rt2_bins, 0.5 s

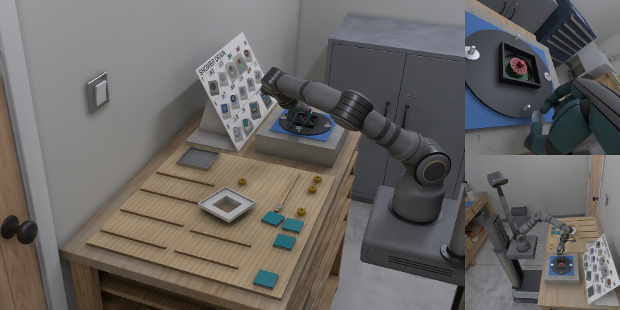R 452 -183 100, -1 0 -100, -69 -72 1, 9, tips 15 24 90, 15 53 92, 5 38 54. Base. Camera 92 1423 947, 30 -81 -50, -94 -35 2

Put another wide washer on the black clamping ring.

0 129 120 123 128 128 125 255 128 128 128 128 128 128 128 128 128 128 128 128
